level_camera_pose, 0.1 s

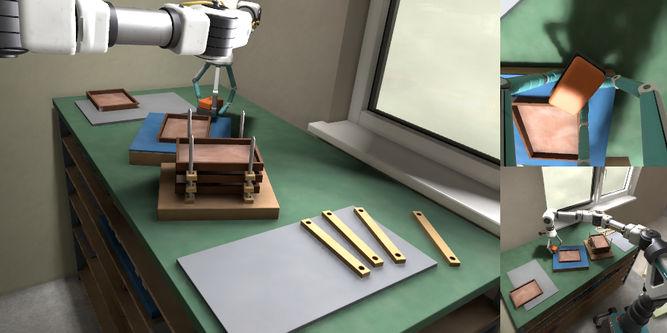R -76 428 1228, -5 100 -7, 88 1 -47, 45, tips 0 -44 198, 17 14 197, -18 11 197. Base. Camera 1290, 4 44 90, 100 -8 0
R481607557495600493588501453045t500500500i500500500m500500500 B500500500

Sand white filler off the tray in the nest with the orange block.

R478607558495600492588501453031t500539490i498474495m499479497
